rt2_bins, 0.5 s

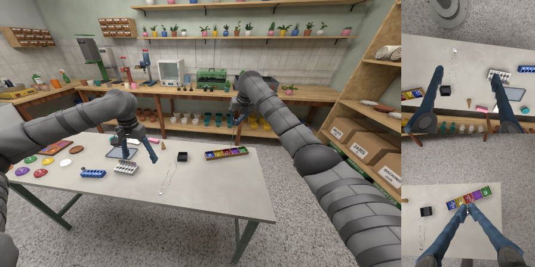R 756 -43 275, 38 8 -92, 18 -98 -1, 3. L 475 360 210, 0 0 -100, 0 100 0, 124. Camera 107 17 625, 81 16 -56, 19 -98 0

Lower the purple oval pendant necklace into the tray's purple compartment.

0 162 106 127 115 118 156 255 128 128 128 128 128 128 0
